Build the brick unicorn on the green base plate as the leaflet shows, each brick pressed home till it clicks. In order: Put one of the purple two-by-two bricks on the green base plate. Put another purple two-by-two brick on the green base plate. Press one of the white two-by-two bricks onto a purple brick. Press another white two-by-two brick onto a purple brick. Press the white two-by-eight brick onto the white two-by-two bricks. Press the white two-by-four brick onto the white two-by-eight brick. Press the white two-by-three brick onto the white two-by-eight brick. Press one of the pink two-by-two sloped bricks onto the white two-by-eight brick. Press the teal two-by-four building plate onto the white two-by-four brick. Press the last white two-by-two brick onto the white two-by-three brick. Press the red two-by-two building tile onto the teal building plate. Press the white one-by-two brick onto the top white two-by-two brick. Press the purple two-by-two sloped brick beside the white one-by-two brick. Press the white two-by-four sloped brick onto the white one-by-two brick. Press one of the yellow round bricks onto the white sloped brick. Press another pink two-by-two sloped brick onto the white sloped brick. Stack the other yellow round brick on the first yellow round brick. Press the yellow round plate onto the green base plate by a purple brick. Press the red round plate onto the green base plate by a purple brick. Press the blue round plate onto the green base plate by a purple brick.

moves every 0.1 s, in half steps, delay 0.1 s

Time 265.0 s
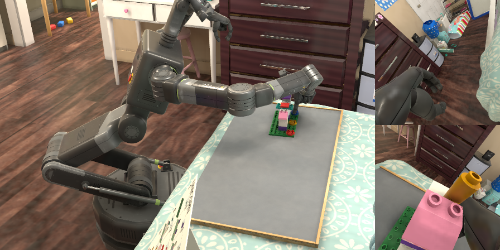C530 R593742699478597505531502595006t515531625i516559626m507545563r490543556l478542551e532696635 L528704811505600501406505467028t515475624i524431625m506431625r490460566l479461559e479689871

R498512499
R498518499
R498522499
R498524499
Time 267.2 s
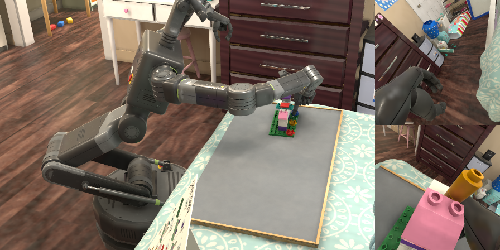C530 R593742699478597504531503595016t515525624i515569625m507543574r490540565l478539560e532695635 L528704811505600501406505467028t515475624i524431625m506431625r490460566l479461559e479689871

R509464473t500496500i500503500
R516446439501508498500t500491500i500509500
R521434408502518501500t501490500i500510500
R525428379502528501500e475474473
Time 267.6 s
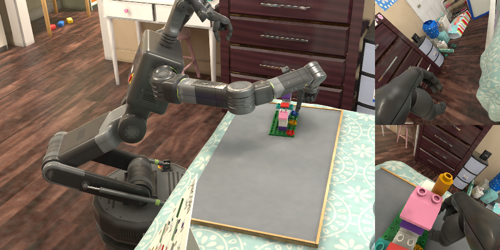C530 R596735692478597505534502594024t515520624i515574625m507543575r490540566l479539560e531694634 L528704812505600501406505467028t515475624i524431625m506431625r490460566l479461559e479689871

R526428369503536502500t500496500e472470473
R524434360503540502500
R522438361503540502500
R519446373503534502500
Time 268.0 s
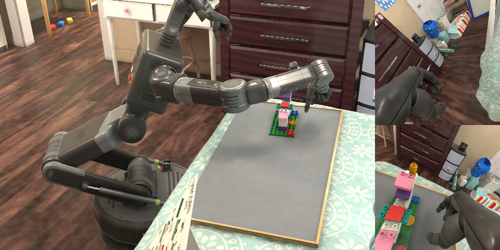C530 R601722667479597513555501584032t515514624i515579625m507543575r490540566l479539560e526689628 L528704811505600501406505467028t515475624i524431625m506431625r490460566l479461559e479689871

R515452392502526501500
R511464420500518500500
R506476448
R501486475500504500500
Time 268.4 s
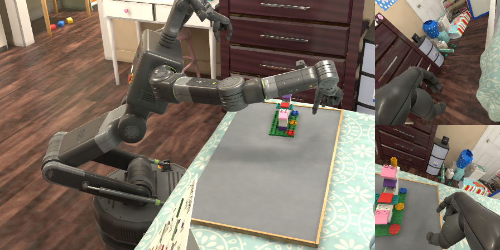C530 R604714648481597518568500573032t515514624i515579625m507543575r490540566l479539560e525686628 L528704811505600501406505467028t515475624i524431625m506431625r490460566l479461559e479689871

hold
R497498501
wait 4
R499498502
hold
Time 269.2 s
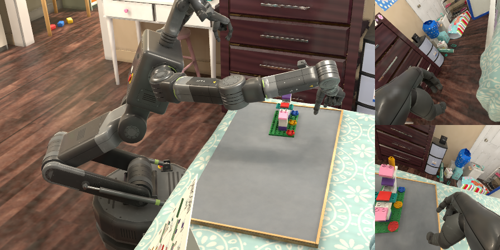C530 R605714646481597518569500573032t515514624i515579625m507543575r490540566l479539560e525685629 L528704811505600501406505467028t515475624i524431625m506431625r490460566l479461559e479689871

hold
R496498502
hold
hold
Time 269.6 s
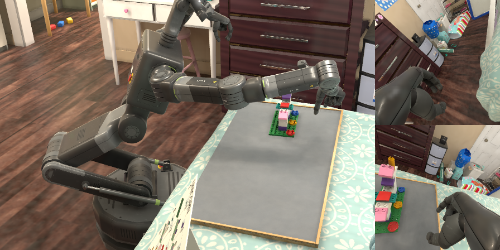C530 R605714646481597518569500573032t515514624i515579625m507543575r490540566l479539560e526685629 L528704811505600501406505467028t515475624i524431625m506431625r490460566l479461559e479689871

hold
hold
hold
hold
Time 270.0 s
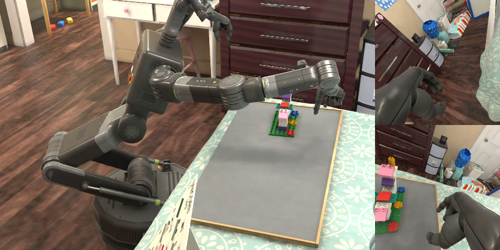C530 R605714646481597518569500573032t515514624i515579625m507543575r490540566l479539560e525686629 L528704811505600501406505467028t515475624i524431625m506431625r490460566l479461559e479689871

hold
hold
hold
hold
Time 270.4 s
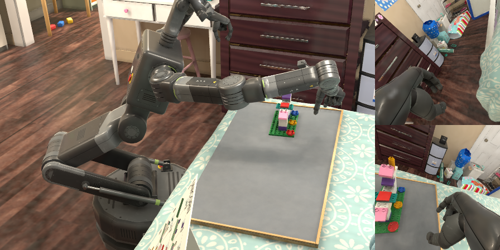C530 R605714646481597518569500573032t515514624i515579625m507543575r490540566l479539560e525686629 L528704811505600501406505467028t515475624i524431625m506431625r490460566l479461559e479689871

done
